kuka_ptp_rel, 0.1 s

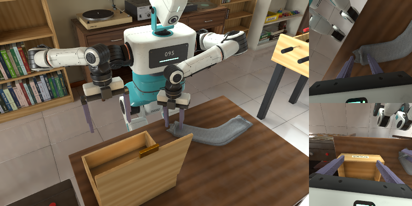R joints 146 75 -121 118 -73 97 -139, 383 -356 152, 17 0 -98, 0 100 0, 128. L joints 111 -4 -103 92 -72 79 -131, 370 -76 27, 5 5 -100, 67 74 8, 53. Torso joints 221. Base. Camera 996 -451 718, -72 32 -62, 40 92 0

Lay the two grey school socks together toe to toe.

L: PTP_REL {A1 -0.43, A2 -0.18, A3 -0.40, A4 -0.21, A5 -0.28, A6 -0.31, A7 0.44}
L: GRIP(36.1)
